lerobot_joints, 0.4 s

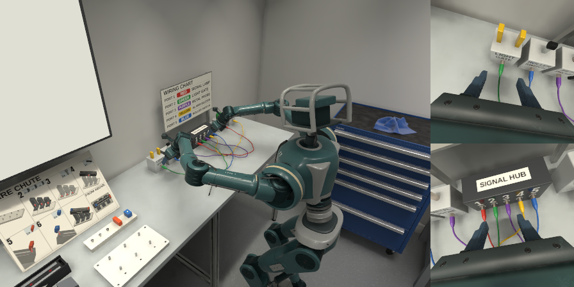R joints 103 30 -105 76 -105 61 52, 671 -175 968, 58 0 -81, 0 -100 0, 62. L joints 101 33 -103 75 -105 60 50, 677 196 968, 59 -1 -81, 0 -100 2, 64. Torso joints 330. Base. Camera -227 991 1774, 51 -69 -52, -80 -60 0
{"right_j1.pos": 102.6, "right_j2.pos": 30.4, "right_j3.pos": -104.5, "right_j4.pos": 76.4, "right_j5.pos": -105.0, "right_j6.pos": 60.6, "right_j7.pos": 52.3, "right_grip.pos": 57, "left_j1.pos": 101.2, "left_j2.pos": 32.8, "left_j3.pos": -102.6, "left_j4.pos": 75.4, "left_j5.pos": -105.1, "left_j6.pos": 59.9, "left_j7.pos": 49.6, "left_grip.pos": 58, "t1.pos": 330.0, "forward.pos": 0.0, "left.pos": 0.0, "turn_left.pos": 0.0}

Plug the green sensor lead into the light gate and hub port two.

{"right_j1.pos": 109.3, "right_j2.pos": 43.7, "right_j3.pos": -104.3, "right_j4.pos": 92.6, "right_j5.pos": -109.0, "right_j6.pos": 62.0, "right_j7.pos": 55.6, "right_grip.pos": 64, "left_j1.pos": 108.2, "left_j2.pos": 39.7, "left_j3.pos": -103.3, "left_j4.pos": 91.1, "left_j5.pos": -110.5, "left_j6.pos": 63.0, "left_j7.pos": 59.5, "left_grip.pos": 63, "t1.pos": 330.0, "forward.pos": 0.0, "left.pos": 0.0, "turn_left.pos": 0.0}
